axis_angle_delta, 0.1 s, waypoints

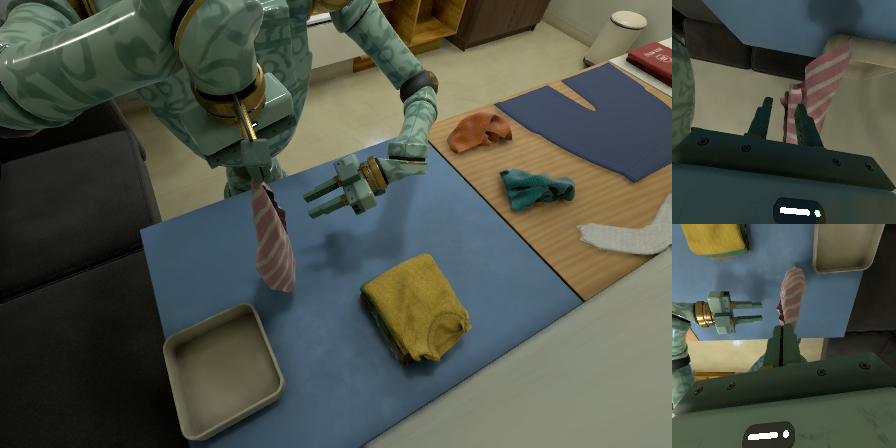R 469 -11 410, -10 6 -99, 25 -96 -9, 2. L 399 80 209, -8 -92 -39, 100 -8 0, 32. Base. Camera 795 -32 746, -52 22 -83, 36 93 2

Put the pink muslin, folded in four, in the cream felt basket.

right rotation: -0.08 -0.31 -0.95 0.2; gripper: 0.3
left position: -0.1 -0.2 0.0; rotation: -0.27 0.15 0.95 0.2
base: 0.0 0.0 0.0
